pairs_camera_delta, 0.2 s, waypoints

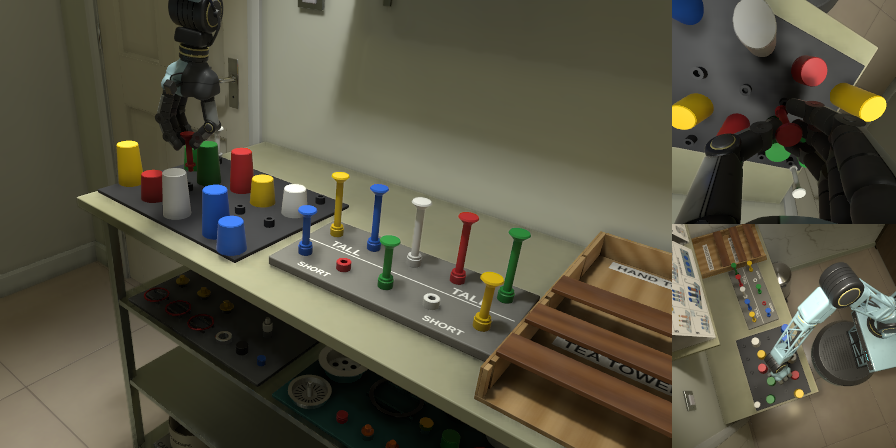R -325 -189 1253, -17 86 48, -93 -30 21, 9, tips 0 -13 173, 30 11 175, 0 19 178, -30 11 175. Camera 540, 6 -90 -44

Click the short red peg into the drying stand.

position x=+38 y=-13 z=-33 rotation rx=-0.1 ry=-0.1 rz=+0.2 grip=-9 thumb thumb_x=+0 thumb_y=+8 thumb_z=-3 index index_x=+0 index_y=-1 index_z=+0 middle middle_x=+0 middle_y=-12 middle_z=-3 ring ring_x=+0 ring_y=-2 ring_z=+0
